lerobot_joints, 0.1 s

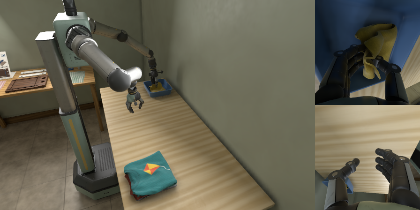R joints 54 66 -89 130 -61 -32 -37, 337 -237 154, 10 14 -98, -99 1 -11, 39, tips 0 -29 145, 23 27 147, 0 27 147, -23 28 147. L joints 70 20 -120 39 -37 30 -145, 645 207 50, 4 -35 -94, 0 -94 35, 12, tips 0 14 144, 23 -12 146, 0 -16 147, -23 -12 146. Torso joints 921. Base. Camera 128 -1261 897, 28 77 -57, 94 -34 0
{"right_j1.pos": 54.3, "right_j2.pos": 65.8, "right_j3.pos": -89.3, "right_j4.pos": 129.6, "right_j5.pos": -61.2, "right_j6.pos": -31.8, "right_j7.pos": -37.4, "right_grip.pos": 31, "right_thumb_x.pos": 0.0, "right_thumb_y.pos": -29.0, "right_thumb_z.pos": 145.2, "right_index_x.pos": 23.0, "right_index_y.pos": 27.4, "right_index_z.pos": 146.9, "right_middle_x.pos": 0.0, "right_middle_y.pos": 27.3, "right_middle_z.pos": 146.9, "right_ring_x.pos": -23.0, "right_ring_y.pos": 28.1, "right_ring_z.pos": 147.0, "left_j1.pos": 70.0, "left_j2.pos": 19.9, "left_j3.pos": -119.6, "left_j4.pos": 39.4, "left_j5.pos": -37.3, "left_j6.pos": 29.5, "left_j7.pos": -145.3, "left_grip.pos": 9, "left_thumb_x.pos": 0.0, "left_thumb_y.pos": 13.7, "left_thumb_z.pos": 144.3, "left_index_x.pos": 23.0, "left_index_y.pos": -11.8, "left_index_z.pos": 146.2, "left_middle_x.pos": 0.0, "left_middle_y.pos": -15.6, "left_middle_z.pos": 147.1, "left_ring_x.pos": -23.0, "left_ring_y.pos": -11.7, "left_ring_z.pos": 146.1, "t1.pos": 920.6, "forward.pos": 0.0, "left.pos": 0.0, "turn_left.pos": 0.0}

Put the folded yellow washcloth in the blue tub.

{"right_j1.pos": 54.3, "right_j2.pos": 65.9, "right_j3.pos": -89.3, "right_j4.pos": 129.6, "right_j5.pos": -61.2, "right_j6.pos": -31.8, "right_j7.pos": -37.4, "right_grip.pos": 31, "right_thumb_x.pos": 0.0, "right_thumb_y.pos": -29.2, "right_thumb_z.pos": 145.2, "right_index_x.pos": 23.0, "right_index_y.pos": 27.6, "right_index_z.pos": 146.9, "right_middle_x.pos": 0.0, "right_middle_y.pos": 26.8, "right_middle_z.pos": 146.8, "right_ring_x.pos": -23.0, "right_ring_y.pos": 27.5, "right_ring_z.pos": 146.9, "left_j1.pos": 70.9, "left_j2.pos": 19.3, "left_j3.pos": -120.4, "left_j4.pos": 40.0, "left_j5.pos": -39.1, "left_j6.pos": 27.4, "left_j7.pos": -144.3, "left_grip.pos": 15, "left_thumb_x.pos": 0.0, "left_thumb_y.pos": 20.7, "left_thumb_z.pos": 145.2, "left_index_x.pos": 23.0, "left_index_y.pos": -19.8, "left_index_z.pos": 147.2, "left_middle_x.pos": 0.0, "left_middle_y.pos": -18.5, "left_middle_z.pos": 147.1, "left_ring_x.pos": -23.0, "left_ring_y.pos": -19.7, "left_ring_z.pos": 147.1, "t1.pos": 920.7, "forward.pos": 0.0, "left.pos": -0.1, "turn_left.pos": 0.0}
